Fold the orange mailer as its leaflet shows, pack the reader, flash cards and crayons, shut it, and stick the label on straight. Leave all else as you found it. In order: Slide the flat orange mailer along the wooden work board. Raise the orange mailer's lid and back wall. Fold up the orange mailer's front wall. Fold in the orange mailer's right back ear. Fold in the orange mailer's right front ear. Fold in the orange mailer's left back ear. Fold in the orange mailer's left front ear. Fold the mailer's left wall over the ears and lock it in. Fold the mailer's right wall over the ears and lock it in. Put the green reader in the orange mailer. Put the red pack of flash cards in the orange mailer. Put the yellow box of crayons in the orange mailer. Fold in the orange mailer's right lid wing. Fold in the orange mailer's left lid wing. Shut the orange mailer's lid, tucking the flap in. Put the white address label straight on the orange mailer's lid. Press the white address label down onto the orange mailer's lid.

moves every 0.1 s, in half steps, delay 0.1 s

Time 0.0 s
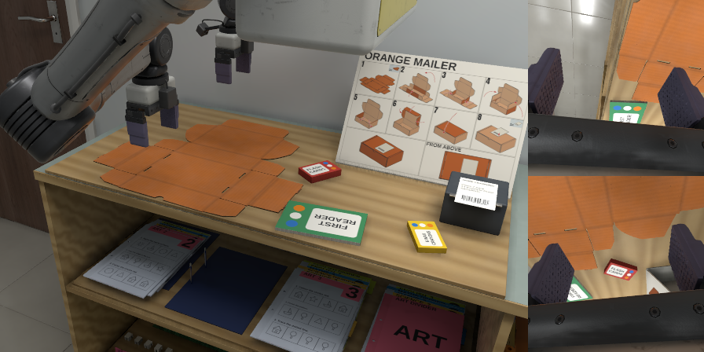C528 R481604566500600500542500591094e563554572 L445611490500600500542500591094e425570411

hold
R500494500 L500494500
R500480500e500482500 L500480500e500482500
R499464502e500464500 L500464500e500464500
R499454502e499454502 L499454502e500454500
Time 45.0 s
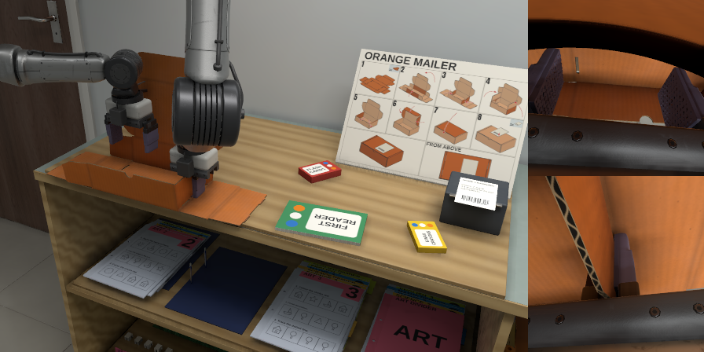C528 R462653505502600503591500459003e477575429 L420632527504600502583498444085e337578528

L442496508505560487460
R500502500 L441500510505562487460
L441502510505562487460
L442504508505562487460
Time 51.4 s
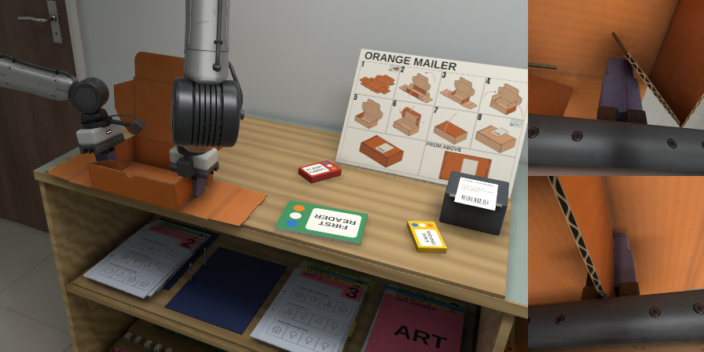C528 R462653504502600504591500459003e477575429 L412649516516597483459491409000e329574521

L493496519503500499500
L474488554506498497500
L456490554509498496500
L439488538508488497500
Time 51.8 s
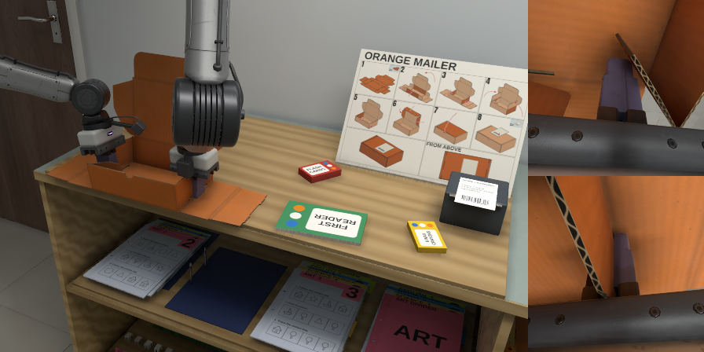C528 R462653504502600504591500459003e477575429 L407648522517598487460495408000e324571525

L430478527505472498500
L433474521500458500500
L446478521491450504500
L455482522483444507500
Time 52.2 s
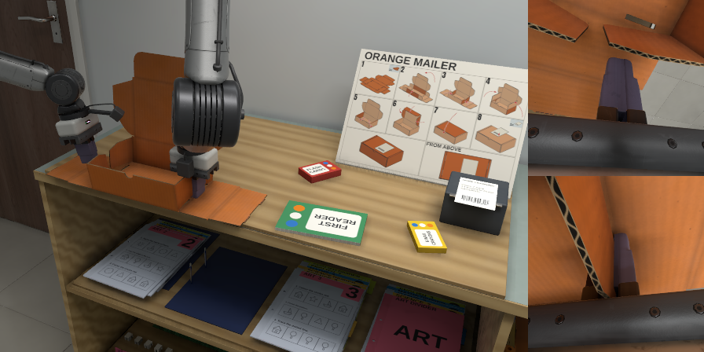C528 R462653504502600504591500459003e477575429 L393643527519598491488494401000e311562523

L459482522478442507500
L460484520478442507500
L462484521478442507500
R500502500504500502500 L460484520478442507500
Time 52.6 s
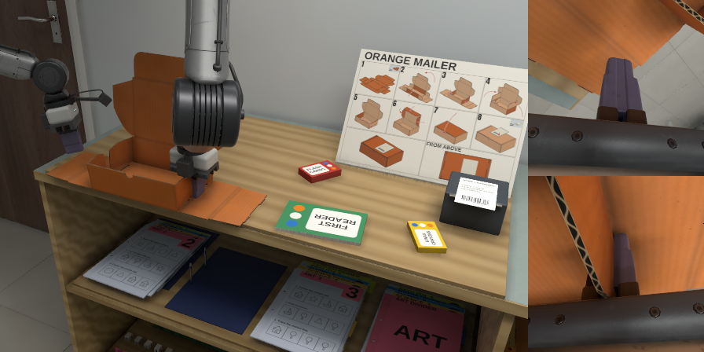C528 R462653504502600504591500459003e477575429 L385639532520597484532478408000e305557521

R500500500504500505500 L460484520478442507500
R500498500507500508500 L460490520478442502500
R500498500506500510500 L458500523480442499500
R502498501505500512500 L454512523485442494500
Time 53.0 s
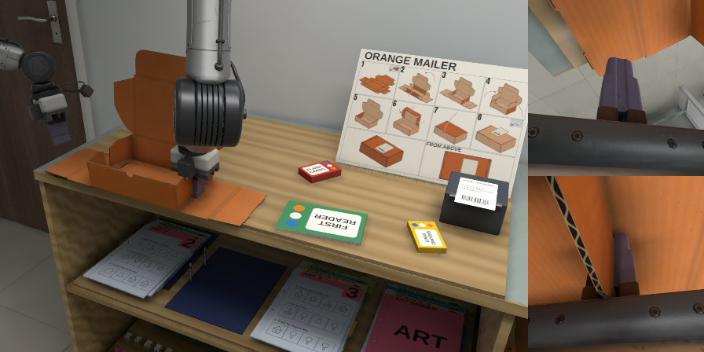C528 R462653504497600507591506459003e479574428 L376637536526594478569466436000e299551519

R502498501505500512500 L451522524488440489500
R500498500504500509500 L460522520492454489500
L481510510498478495500
L496502503
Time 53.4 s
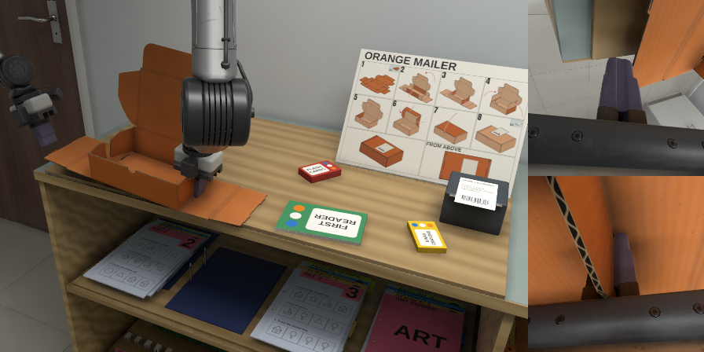C528 R462653504491599509591512459003e481574427 L368640540539591483583458463000e296546516

L502500501500500500500
hold
hold
L506532497
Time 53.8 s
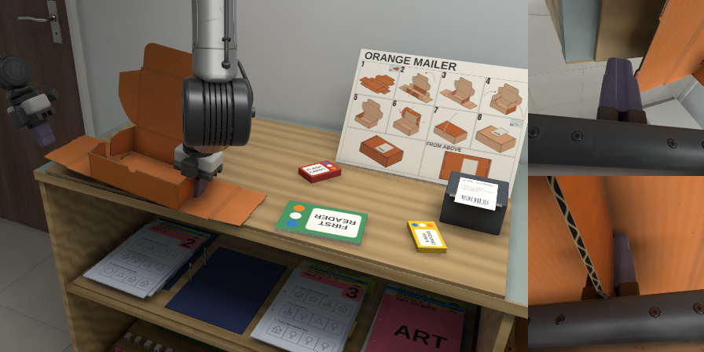C528 R463653504491599509591512459003e481574427 L368640540539591483583458463000e296546516

L513560493
L527552487
L535524484500500500520
L532484485499500497500
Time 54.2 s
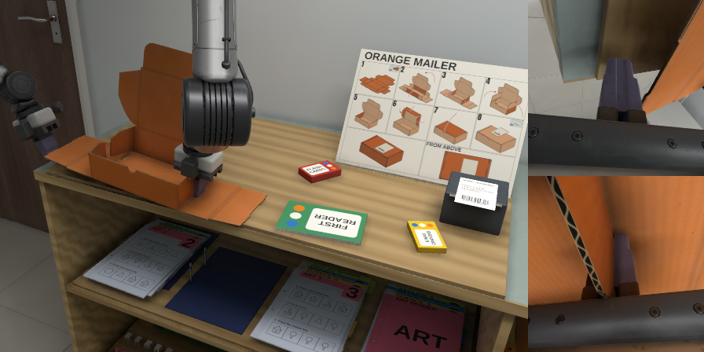C528 R463653504491599509591512459003e481574427 L373650538539591483583458463000e303554513

L527450487498500495540
R496500503499500497500 L527438487497500494540
R496502503497500492500 L532440485497500496540
R499502502497500489500 L541446483499500497540
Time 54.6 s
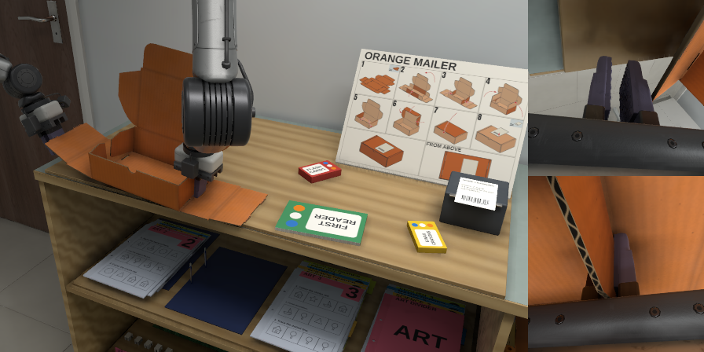C528 R462653505494599508591509460003e480574427 L379638535542589482581454464026e300551511

R500502500497500489500 L547454479500500500540
R500504500497500489500 L552464478501500503540
R500504500495500488500 L558474476502500505500
L560484475503500508500
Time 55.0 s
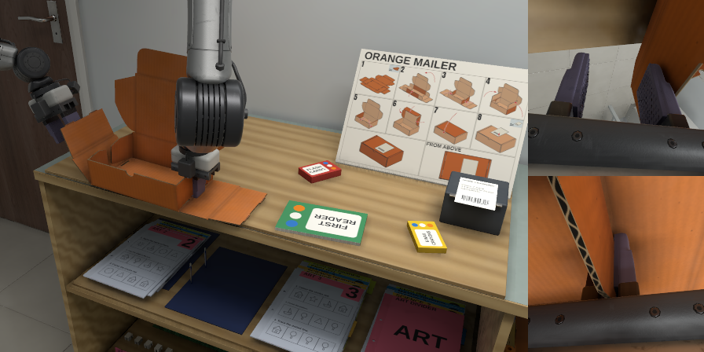C528 R462653505500600504591501459003e477575429 L391630530540590482582456463062e305555506

L559490472504500509500
L559504474504500509500
L556520475504500509491
L552534478505500512500
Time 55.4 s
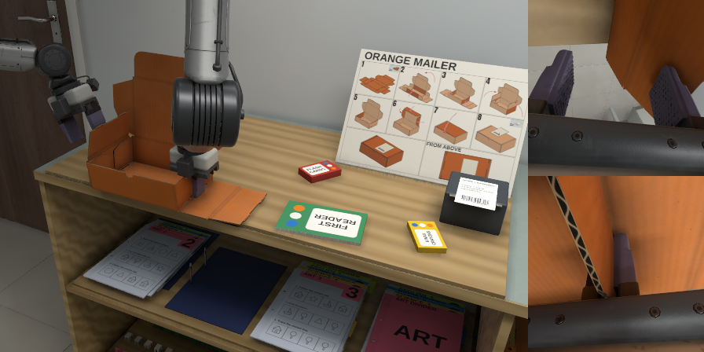C528 R462653504502600504591500459003e477575429 L403631525533593485585464462075e317564498

L548540478507500517482
L536538483510500523500
L524530488512500529486
L513526493515500532500
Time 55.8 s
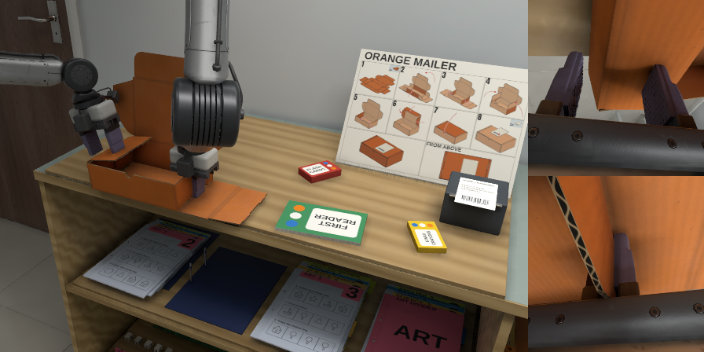C528 R462653504502600503591500459003e477575429 L411638521520598491589478460052e331571492

L504526497513500532500
L498532499509500523500
L497542501505500512497
L496548500503500506500
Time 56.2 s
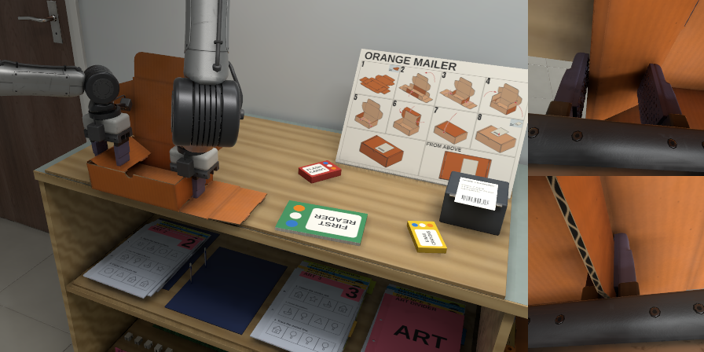C528 R462653504501600503591500459003e477575429 L412643521502600500591498459047e340574491

L496548500501500503487
L492528503
L492514503498500499461
L489504503
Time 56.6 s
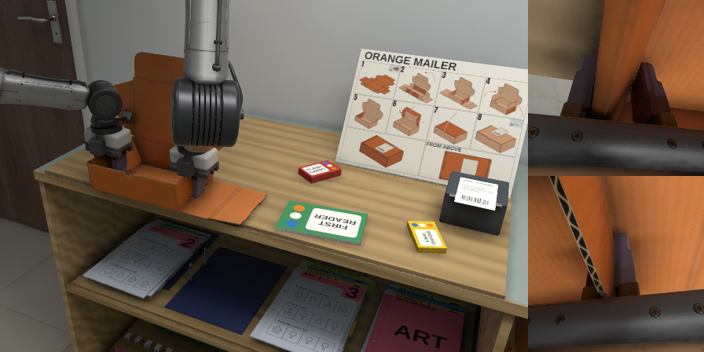C528 R463653504502600503591500459003e477575429 L410651522499600500591501459027e340575492

L489502503
L493502501
R499502502503500499527 L496502500
hold
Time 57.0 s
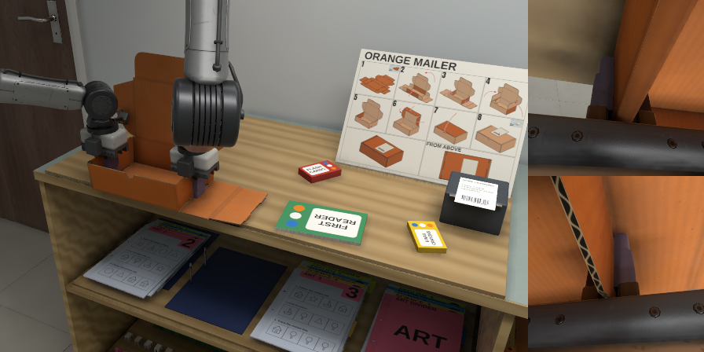C528 R463653504502600503591500459003e477575429 L408651523500600500591500459009e339574493

hold
hold
hold
R498502499
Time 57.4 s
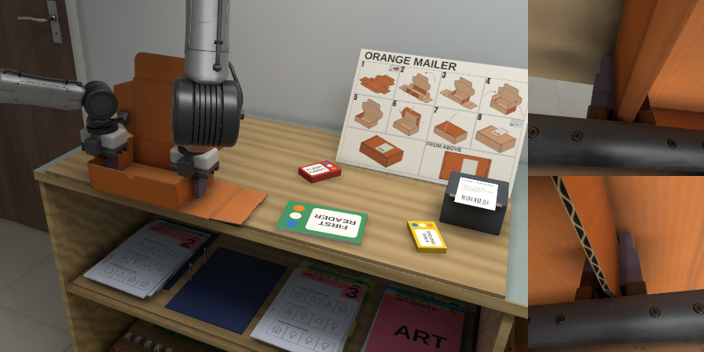C528 R463653505502600504591500459024e477575429 L408651523500600500591500459009e339574493

hold
hold
hold
hold
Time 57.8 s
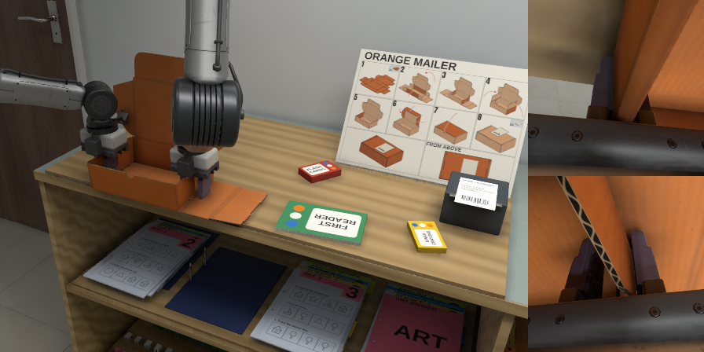C528 R463653505502600504591500459030e477575429 L408651523500600500591500459009e339574493

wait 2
R501460498 L497512501501500498508
R505420496500500500497e515486472 L496522500
R516412490501500503500 L496528500
R529426483503500508500 L496532500502500501500
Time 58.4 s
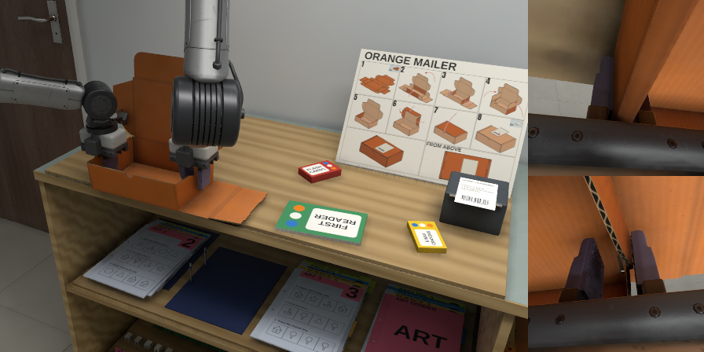C528 R463642504501600504591500459030e480573424 L408651523500600500591500459009e339574493

R548450469504498518500 L496534500500500500508
R569472455505498525500 L496532500500500500500
R579480449508500529497
R574482453506500528500 L496530500
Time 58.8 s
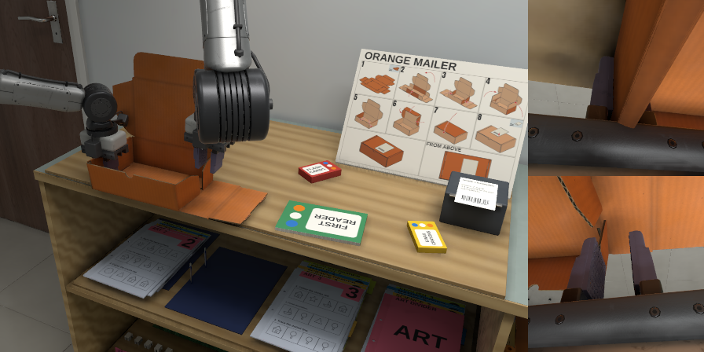C528 R477632495484598509590518460024e495563413 L408652523500600500591500459010e339575493

R546486472504500518497
R517494493
R500500500500500500497
hold
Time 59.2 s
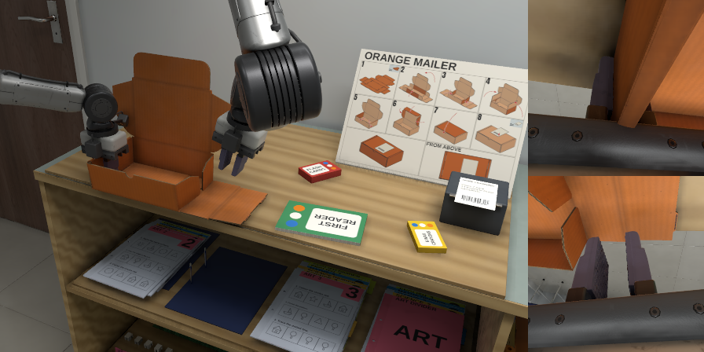C528 R483631492476597510588526461018e503559410 L408652523500600500591500459010e339575493

R501498498500500500497
L496530500
R501498498500500500497 L496534500
R502500501 L496536500
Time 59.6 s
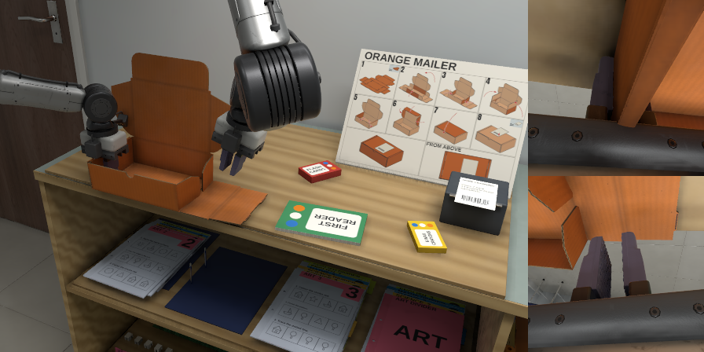C528 R482631491476597510588526461012e503558410 L408653523500600500591500459010e339575493

R502500501500500500497 L496538500500500500508
L496540500
R503500499500500500497 L503500499
hold
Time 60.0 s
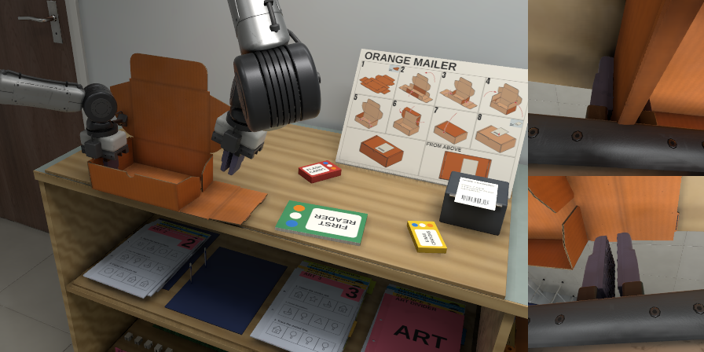C528 R483631492476597510588526461000e503559410 L408652523500600500591500459010e339575492

hold
hold
hold
R516504490503500504500 L498504499500500500490
